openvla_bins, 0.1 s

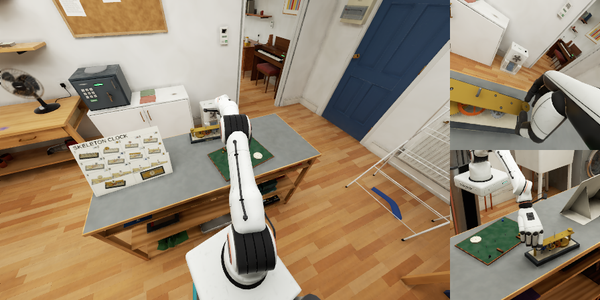R -25 -189 1160, 2 70 71, 3 -71 70, 13, tips 25 42 154, 25 92 157, 9 61 105, -14 57 94, -30 56 84. Camera 783, 0 -70 -72

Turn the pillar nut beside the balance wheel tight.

128 128 128 128 115 116 25 128 128 128 128 128 128 128 128 128 128 128 128 128 128 128
